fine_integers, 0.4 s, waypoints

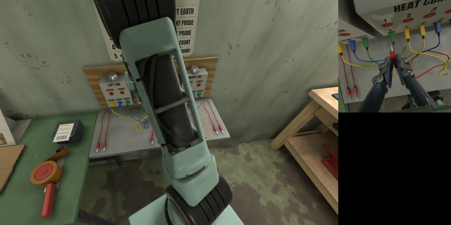R 569 -67 217, 29 -8 -95, -30 -95 -1, 12. Camera -12 96 749, 58 -34 -74, -50 -87 0
56918,-6728,21719,30304,-4661,4653,1176

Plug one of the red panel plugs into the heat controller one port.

58280,-7148,21641,30061,-5568,4619,0
